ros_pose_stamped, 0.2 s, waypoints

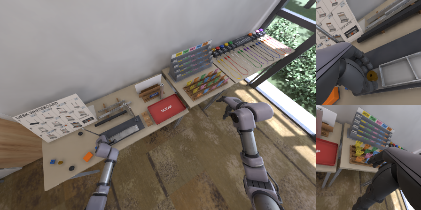R 499 -399 351, 0 0 -100, 100 0 0, 96, tips 15 -12 123, 26 105 124, 5 106 125, -16 106 122, -40 102 103. L 348 407 47, 0 0 -100, -69 -73 0, 32, tips 16 -23 125, 22 -70 125, 5 -70 125, -11 -41 65, -27 -37 59. Base. Head 0 63. Camera 223 0 950, 45 0 -89, 0 -100 0
right_pose: {position: {x: 0.4989, y: -0.3994, z: 0.3507}, orientation: {x: -0.707, y: -0.707, z: 0.000, w: 0.000}}
right_gripper: {position: 0.0960}
right_thumb: {thumb_x: 0.0150, thumb_y: -0.0121, thumb_z: 0.1231}
right_index: {index_x: 0.0259, index_y: 0.1054, index_z: 0.1244}
right_middle: {middle_x: 0.0050, middle_y: 0.1063, middle_z: 0.1253}
right_ring: {ring_x: -0.0161, ring_y: 0.1062, ring_z: 0.1217}
right_little: {little_x: -0.0397, little_y: 0.1020, little_z: 0.1032}
left_pose: {position: {x: 0.3477, y: 0.4067, z: 0.0475}, orientation: {x: 0.929, y: -0.371, z: -0.001, w: 0.000}}
left_gripper: {position: 0.0319}
left_thumb: {thumb_x: 0.0160, thumb_y: -0.0228, thumb_z: 0.1248}
left_index: {index_x: 0.0225, index_y: -0.0695, index_z: 0.1254}
left_middle: {middle_x: 0.0050, middle_y: -0.0698, middle_z: 0.1252}
left_ring: {ring_x: -0.0114, ring_y: -0.0409, ring_z: 0.0647}
left_little: {little_x: -0.0270, little_y: -0.0374, little_z: 0.0590}
base: {forward: 0.0000, left: 0.0000, turn_left: 0.000}
head: {pan: 0.000, tilt: 1.100}

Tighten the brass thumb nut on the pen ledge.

right_pose: {position: {x: 0.4999, y: -0.4000, z: 0.3517}, orientation: {x: -0.707, y: -0.707, z: 0.000, w: 0.000}}
right_thumb: {thumb_x: 0.0150, thumb_y: -0.0120, thumb_z: 0.1231}
left_pose: {position: {x: 0.3501, y: 0.4068, z: 0.0477}, orientation: {x: 0.977, y: -0.212, z: 0.000, w: 0.000}}
left_gripper: {position: 0.0339}
left_thumb: {thumb_x: 0.0139, thumb_y: -0.0221, thumb_z: 0.1247}
left_index: {index_x: 0.0227, index_y: -0.0693, index_z: 0.1255}
left_middle: {middle_x: 0.0050, middle_y: -0.0696, middle_z: 0.1254}
left_ring: {ring_x: -0.0115, ring_y: -0.0403, ring_z: 0.0658}
left_little: {little_x: -0.0268, little_y: -0.0374, little_z: 0.0592}
base: {forward: 0.0002, left: -0.0001, turn_left: -0.001}
